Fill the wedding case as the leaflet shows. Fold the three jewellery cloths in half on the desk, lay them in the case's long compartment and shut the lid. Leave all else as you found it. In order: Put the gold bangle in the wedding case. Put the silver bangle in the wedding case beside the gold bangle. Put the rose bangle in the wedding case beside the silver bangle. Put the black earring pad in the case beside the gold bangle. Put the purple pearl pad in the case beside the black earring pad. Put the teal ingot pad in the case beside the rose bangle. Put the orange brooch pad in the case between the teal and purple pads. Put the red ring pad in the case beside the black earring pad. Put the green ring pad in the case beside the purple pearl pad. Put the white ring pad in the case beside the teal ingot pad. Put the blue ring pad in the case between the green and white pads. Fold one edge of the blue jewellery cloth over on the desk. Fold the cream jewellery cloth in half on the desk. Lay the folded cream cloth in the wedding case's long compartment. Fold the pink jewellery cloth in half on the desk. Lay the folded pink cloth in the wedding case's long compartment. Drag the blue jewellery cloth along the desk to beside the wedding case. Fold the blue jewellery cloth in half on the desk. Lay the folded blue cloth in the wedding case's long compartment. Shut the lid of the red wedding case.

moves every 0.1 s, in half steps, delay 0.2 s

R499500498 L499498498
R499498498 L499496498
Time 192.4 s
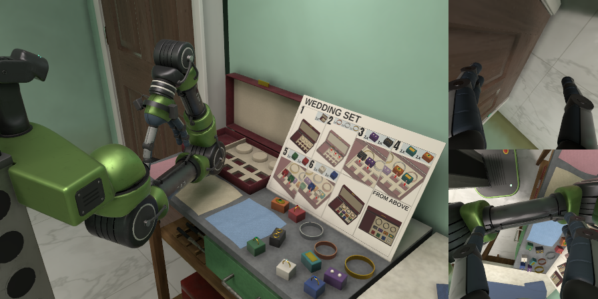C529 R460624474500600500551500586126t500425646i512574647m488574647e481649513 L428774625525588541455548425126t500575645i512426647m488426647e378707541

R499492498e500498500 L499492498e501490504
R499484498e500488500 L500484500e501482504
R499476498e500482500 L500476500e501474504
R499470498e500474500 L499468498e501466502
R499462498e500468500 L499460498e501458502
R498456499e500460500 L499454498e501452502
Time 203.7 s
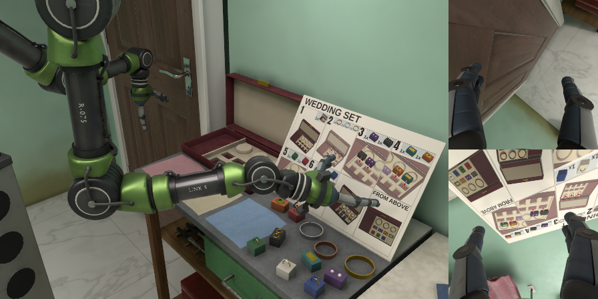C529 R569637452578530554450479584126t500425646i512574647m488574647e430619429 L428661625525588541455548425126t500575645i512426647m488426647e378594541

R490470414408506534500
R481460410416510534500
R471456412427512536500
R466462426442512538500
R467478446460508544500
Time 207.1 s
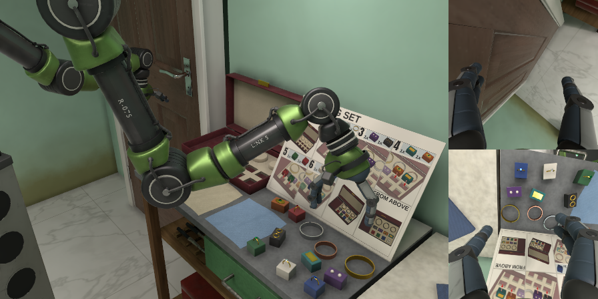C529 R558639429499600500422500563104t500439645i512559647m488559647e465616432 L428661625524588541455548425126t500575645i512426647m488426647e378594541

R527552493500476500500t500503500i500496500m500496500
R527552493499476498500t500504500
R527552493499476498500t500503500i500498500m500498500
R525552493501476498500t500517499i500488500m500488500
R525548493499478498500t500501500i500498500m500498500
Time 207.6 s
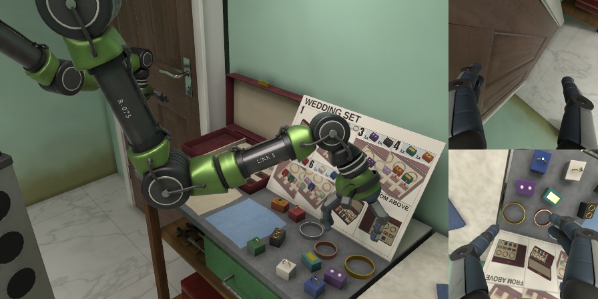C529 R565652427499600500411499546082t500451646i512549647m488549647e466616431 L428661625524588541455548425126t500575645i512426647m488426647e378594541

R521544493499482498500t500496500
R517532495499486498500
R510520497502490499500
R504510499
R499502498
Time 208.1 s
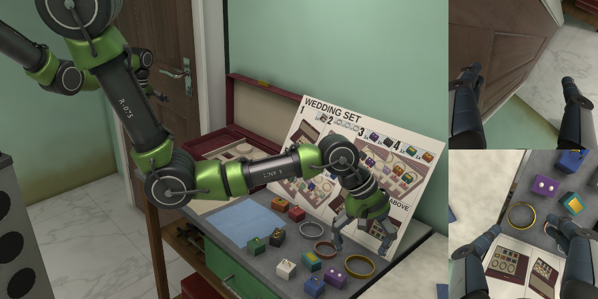C529 R571663426500600500405500532076t500453646i512546647m488546647e468615430 L428661625524588541455548425126t500575645i512426647m488426647e378594541

hold
hold
R498498499
hold
R498504499
R498508499
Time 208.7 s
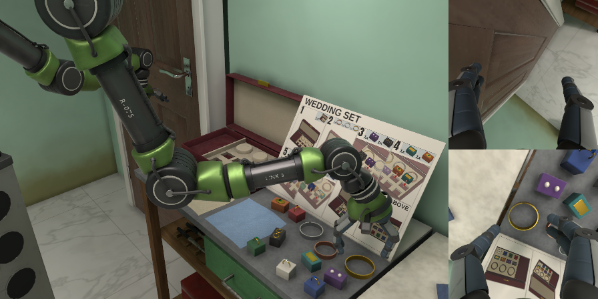C529 R572664426500600500404500529077t500452646i512547647m488547647e469615430 L428661625524588541455548425126t500575645i512426647m488426647e378594541

R498512501
R498512501
R498512501
R498512499
R498510499
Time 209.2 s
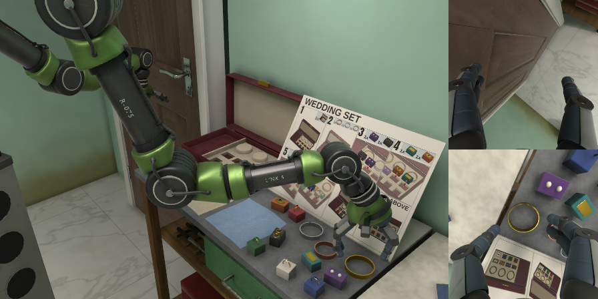C529 R572666426500600500404500529077t500452646i512547647m488547647e469615430 L428661625524588541455548425126t500575645i512426647m488426647e378594541

R498510499
R498512501
R498512501
R498512501
R498510499
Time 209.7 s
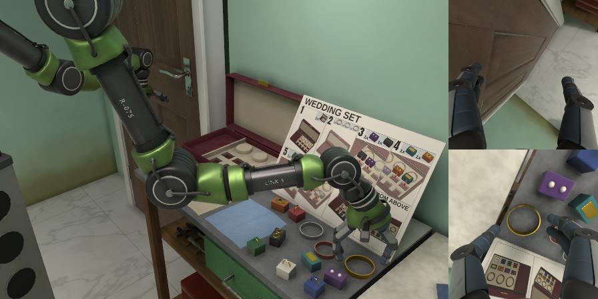C529 R572670426500600500404499529077t500452646i512547647m488547647e469615430 L428661625524588541455548425126t500575645i512426647m488426647e378594541

R498512499
R498512499
R498512501
R498512501
R498512501
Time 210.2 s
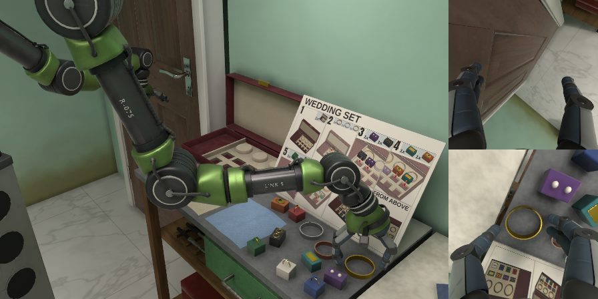C529 R572673426500600500404499529077t500452646i512547647m488547647e469615430 L428661625524588541455548425126t500575645i512426647m488426647e378594541

R498510499
R498506499
hold
hold
hold
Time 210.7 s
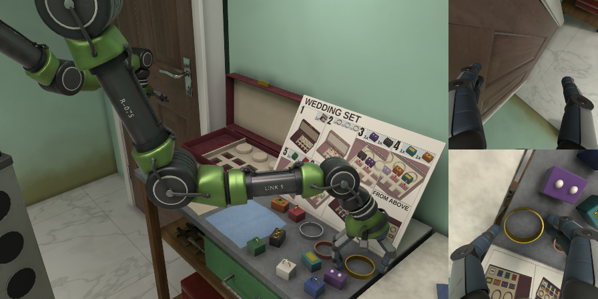C529 R572675426500600500404500529077t500452646i512547647m488547647e469615430 L428661625524588541455548425126t500575645i512426647m488426647e378594541

Rt500504500i500495500m500495500
hold
Rt500504500
Rt500505500i500495500m500495500
Rt500505500i500495500m500495500
Rt500505500i500495500m500495500
Rt500501500i500495500m500501500
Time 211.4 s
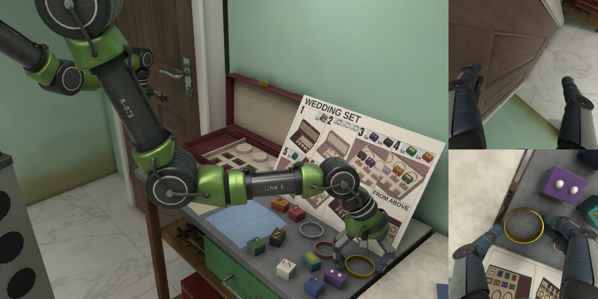C529 R572675426500600500404500529066t500458646i512541647m488541647e469615430 L428661625524588541455548425126t500575645i512426647m488426647e378594541

Rt500502500i500499500m500499500
Rt500507499i500496499m500495499
Rt500511498i500493499m500491499
Rt500512498i500491499m500491499
Rt500512498i500490499m500490499
Rm500489499
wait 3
R498492501
R496484501
R496468501
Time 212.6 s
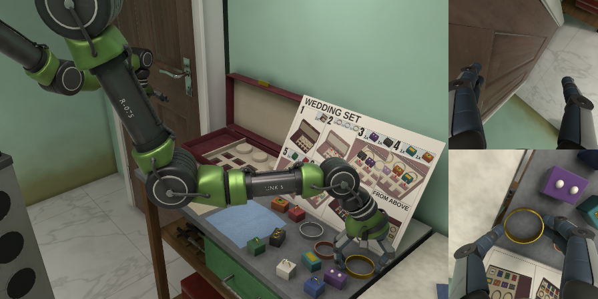C529 R572675426500600500404500529060t500461645i512538647m488539647e469615430 L428661625524588541455548425126t500575645i512426647m488426647e378594541

R494452500
R492436502
R488428509
R477432524500498500500
R465444542500496500500
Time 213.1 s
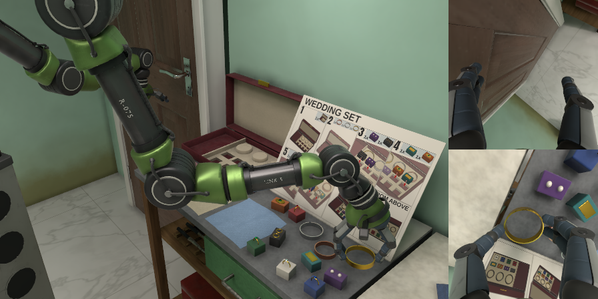C529 R571666427500600500404500529060t500461645i512538647m488539647e468615430 L428661625524588541455548425126t500575645i512426647m488426647e378594541

R452466560500494500500
R441482573500494500500
R435492583500494500500
R433496586500494500500
R431498586501494502500
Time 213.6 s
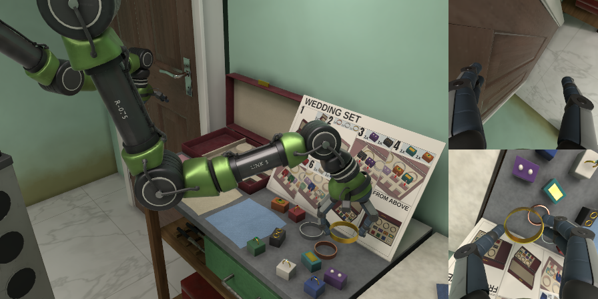C529 R563658438500600500403500526060t500461645i512538647m488539647e462617432 L428661625524588541455548425126t500575645i512426647m488426647e378594541

R433498586501494502500
R433496586501494502500
R433496586500494500500
R433496586502494499500
R433498586502494499500
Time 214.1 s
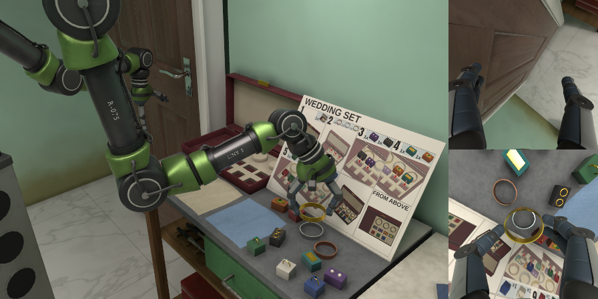C529 R548657458500600500402500522060t500461645i512538647m488539647e451619433 L428661625524588541455548425126t500575645i512426647m488426647e378594541

R433496586501494502500
R433498586501494502500
R433496586501494502500
R433498586502494501500
R433496586502494501500
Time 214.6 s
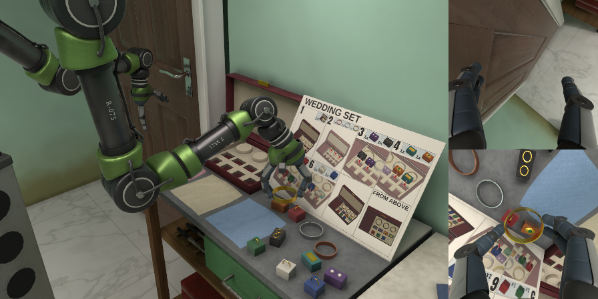C529 R534657477500600499401500517060t500461645i512538647m488539647e446619433 L428661625524588541455548425126t500575645i512426647m488426647e378594541

R433498586502494499500
R438498586500494500500
R444498587501494502500
R453498591501494502500
R463498594501494502500
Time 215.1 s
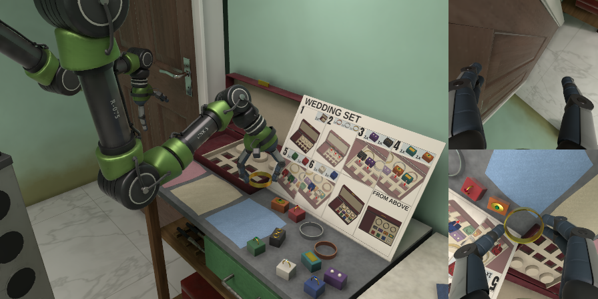C529 R519657497501600499401501513060t500461645i512538647m488539647e445619435 L428661625524588541455548425126t500575645i512426647m488426647e378594541

R474500598502494499500
R483500602502494499500
R492500603502494499500
R497500606501494502500
R499500608
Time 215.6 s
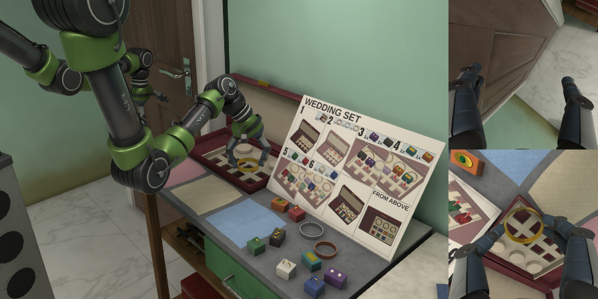C529 R513657518500600500400500508060t500461645i512538647m488539647e450618446 L428661625524588541455548425126t500575645i512426647m488426647e378594541

R499500608500494500500
R499500606502494499500
R499500606502494499500
R501500605502496499500
R501500605502496499500
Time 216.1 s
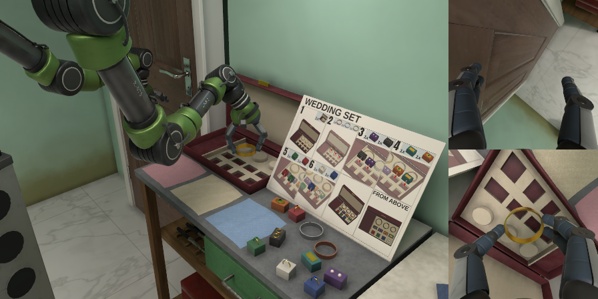C529 R513658543500600499400500504060t500461645i512538647m488539647e457611464 L428661625524588541455548425126t500575645i512426647m488426647e378594541

R499500599502496499500
R498502589502494499500
R498512565
R499522537
R500526515
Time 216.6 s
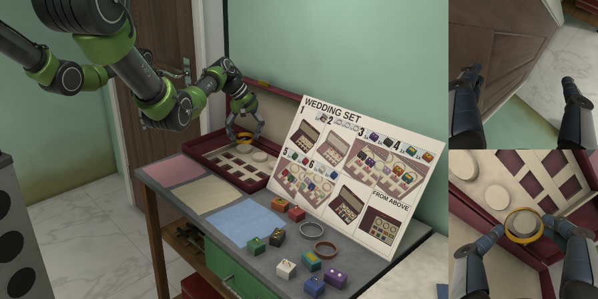C529 R513659565500600499400500500060t500461645i512538647m488539647e462599483 L428661625524588541455548425126t500575645i512426647m488426647e378594541

R499520504
R499510498
R499502498
hold
hold
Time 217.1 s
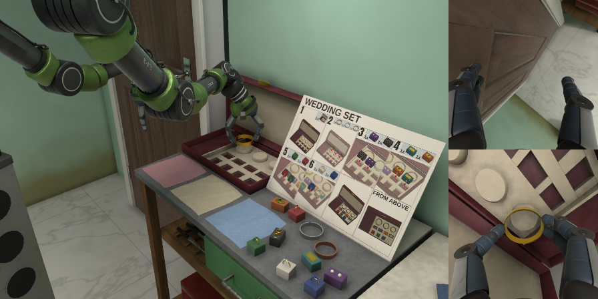C529 R513663569500600500400500500060t500461645i512538647m488539647e463595489 L428661625525588541455548425126t500575645i512426647m488426647e378594541

hold
hold
R499498496
R501498496
hold
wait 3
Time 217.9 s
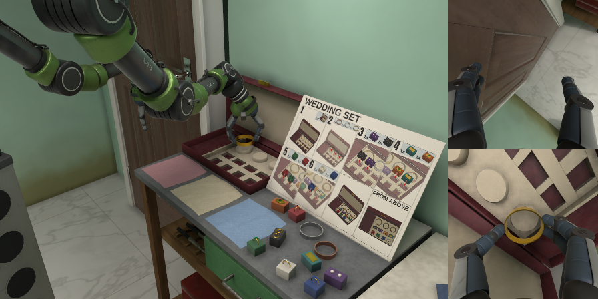C529 R513664568500600500400500500060t500461645i512538647m488539647e463595488 L428661625525588541455548425126t500575645i512426647m488426647e378594541

R499502496
R497506497500498500500
R497510497500496500500
R497512497
R499512496
R499512496500498500500
R499512498
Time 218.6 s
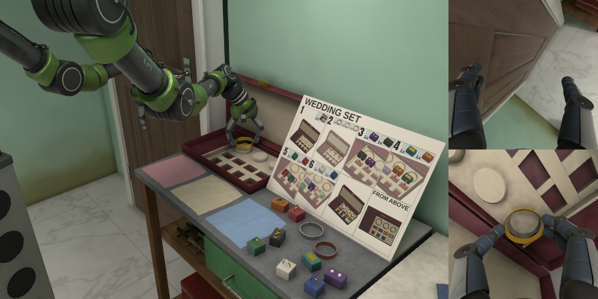C529 R513666568500600500400500498060t500461645i512538647m488539647e463595488 L428661625525588541455548425126t500575645i512426647m488426647e378594541

R499512498
R499510498
R499510496
R499506498
hold
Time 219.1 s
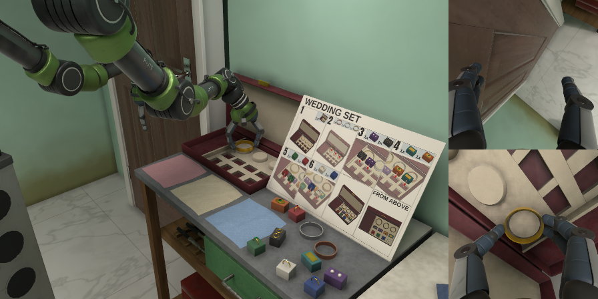C529 R513669568500600500400500497060t500461645i512538647m488539647e463594489 L428661625525588541455548425126t500575645i512426647m488426647e378594541

R499500498
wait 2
Rt500509499i500491499m500491499
Rt500504500i500496500m500496500
Rt500499500i500501500m500501500
Rt500498500i500502500m500502500
Rt500497500i500503500m500503500
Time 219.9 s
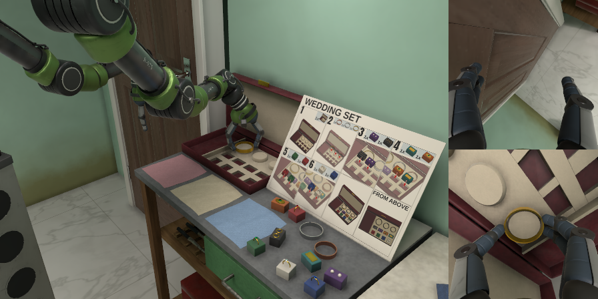C529 R513670568500600500400500497061t500461645i512538647m488540647e464594489 L428661625525588541455548425126t500575645i512426647m488426647e378594541

hold
Rt500498500m500501500
hold
Rm500499500
Rt500498500
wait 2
R499494496
R499488496
R499476496t500498500
